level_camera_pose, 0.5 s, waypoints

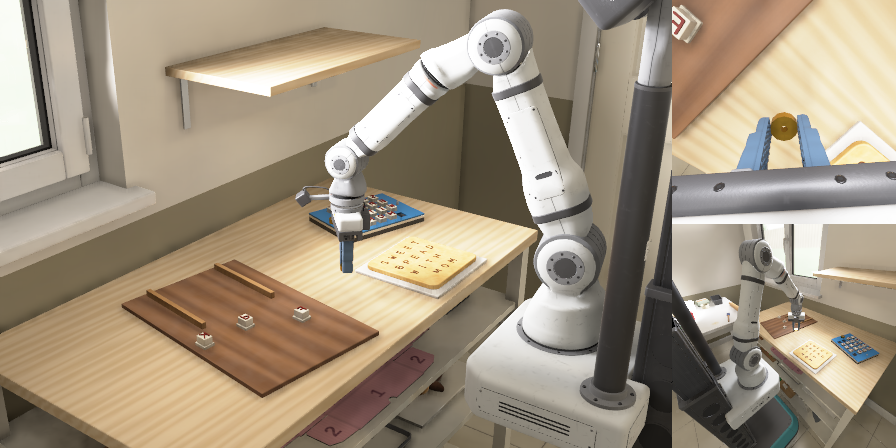R 19 758 1541, -1 100 -1, -14 1 99, 26. Base. Camera 834, 0 40 92, 100 0 0
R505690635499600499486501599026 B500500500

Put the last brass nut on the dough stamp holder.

R519687683500600500437500578000
